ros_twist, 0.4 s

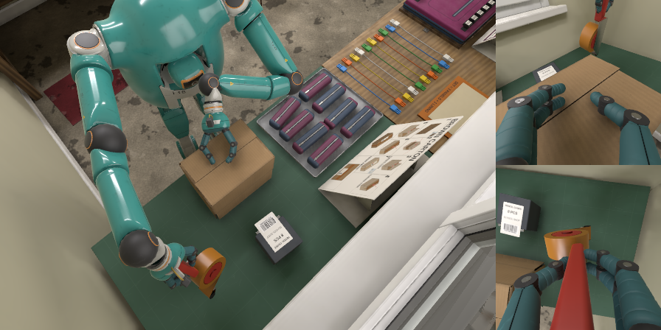R 707 -253 264, 19 13 -97, 41 -91 -4, 16, tips 0 -18 145, 12 15 146, -12 15 146. L 444 -30 214, 82 -31 -48, -44 -88 -18, 37, tips 0 27 145, 12 -27 146, -12 -28 147. Base. Camera 832 -116 1096, -34 16 -93, 47 88 -2

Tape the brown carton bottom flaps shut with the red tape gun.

right_twist: {linear: {x: 0.000, y: 0.000, z: 0.000}, angular: {x: 0.00, y: 0.00, z: 0.00}}
right_gripper: {position: 0.001}
right_thumb: {thumb_x: 0.000, thumb_y: 0.000, thumb_z: 0.000}
right_index: {index_x: 0.000, index_y: 0.000, index_z: 0.000}
right_middle: {middle_x: 0.000, middle_y: 0.000, middle_z: 0.000}
left_twist: {linear: {x: 0.000, y: 0.000, z: 0.000}, angular: {x: 0.00, y: 0.00, z: 0.00}}
left_gripper: {position: 0.038}
left_thumb: {thumb_x: 0.000, thumb_y: 0.000, thumb_z: 0.000}
left_index: {index_x: 0.000, index_y: 0.000, index_z: 0.000}
left_middle: {middle_x: 0.000, middle_y: 0.000, middle_z: 0.000}
cmd_vel: {linear: {x: 0.000, y: 0.000}, angular: {z: 0.000}}
